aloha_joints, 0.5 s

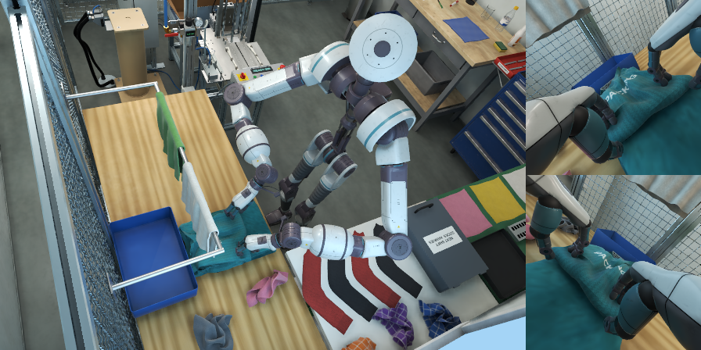R joints 58 27 -87 110 7 -79 82, 582 74 72, 17 2 -99, 98 11 17, 37, tips 21 29 153, 30 87 154, 6 87 154. L joints 26 53 -38 108 39 -44 20, 628 260 73, 15 -8 -99, -91 39 -17, 38, tips 21 -29 154, 30 -87 155, 6 -87 155. Torso joints 569. Base. Camera 1164 687 1669, -42 -39 -82, -84 51 19
[0.447, 0.932, -0.658, 1.893, 0.681, -0.762, 0.349, 0.32, 0.021, -0.029, 0.154, 0.030, -0.087, 0.155, 0.006, -0.087, 0.155, 1.016, 0.477, -1.511, 1.928, 0.120, -1.371, 1.425, 0.31, 0.021, 0.029, 0.153, 0.030, 0.087, 0.154, 0.006, 0.087, 0.154, 0.569, 0.000, 0.000, 0.000]

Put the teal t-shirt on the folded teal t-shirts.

[0.441, 0.926, -0.661, 1.884, 0.674, -0.754, 0.347, 0.32, 0.022, -0.029, 0.154, 0.030, -0.087, 0.155, 0.006, -0.087, 0.155, 1.007, 0.472, -1.514, 1.912, 0.114, -1.363, 1.422, 0.31, 0.021, 0.029, 0.153, 0.030, 0.087, 0.154, 0.006, 0.087, 0.155, 0.568, 0.000, 0.000, 0.000]
